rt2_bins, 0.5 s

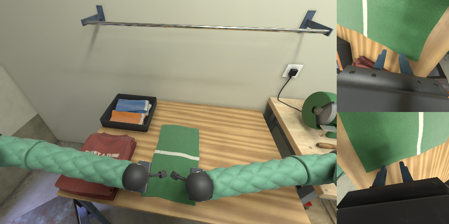R 447 -110 854, 45 -7 -89, 88 -13 45, 36. L 477 97 854, 45 -6 -89, -88 13 -46, 36. Base. Head 0 41. Camera 145 0 1532, 75 0 -66, 0 -100 0

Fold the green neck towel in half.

0 188 113 138 135 172 129 153 189 113 138 135 173 129 159 128 128 128 128 128
